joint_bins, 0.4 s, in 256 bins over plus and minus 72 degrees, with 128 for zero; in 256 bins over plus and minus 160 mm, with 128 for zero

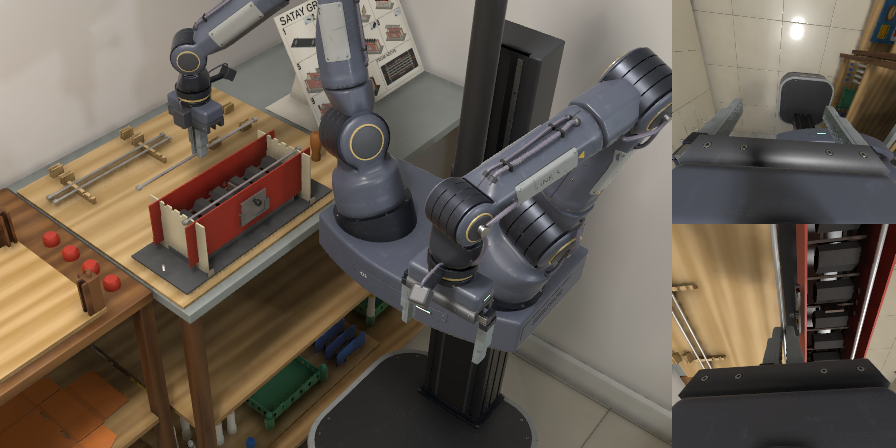R joints 25 -5 -30 116 -18 53 134, 203 -487 167, 0 -1 -100, 0 100 -1, 5. L joints -11 6 -1 103 -20 76 17, 386 222 276, 0 0 -100, 0 -100 0, 110. Torso joints 528. Base. Camera 1134 625 1178, -59 -48 -64, -64 77 2

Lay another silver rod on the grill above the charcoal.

127 119 136 142 120 126 143 0 128 128 128 128 128 128 128 255 128 128 128 128
